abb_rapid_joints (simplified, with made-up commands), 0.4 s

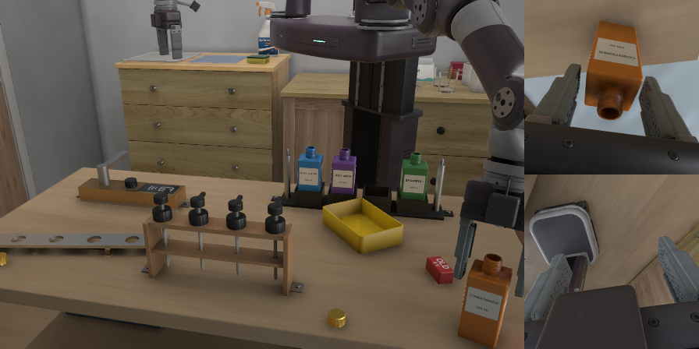R joints 35 19 27 103 0 31 -35, 355 -391 262, 0 0 -100, 0 -100 0, 94. L joints 62 95 -5 29 11 50 -45, 374 715 93, 22 10 -97, -41 91 0, 62. Torso joints 842. Base. Camera 899 999 453, -49 -79 -38, -85 53 -2
T_ROB_R: MoveAbsJ [34.7,18.8,27.3,103.2,0.0,30.7,-34.7], v10, fine, tool0;
T_ROB_R: g_MoveTo 94.0;
T_ROB_L: MoveAbsJ [62.3,95.4,-4.6,28.6,11.1,50.2,-44.5], v10, fine, tool0;
T_ROB_L: g_MoveTo 62.5;
Set_torso [841.9];
Set_base [0.0,0.0,0.0];

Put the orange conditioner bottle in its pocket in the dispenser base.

T_ROB_L: MoveAbsJ [62.3,95.3,-4.7,28.6,11.0,50.4,-44.5], v10, fine, tool0;
T_ROB_L: g_MoveTo 41.0;
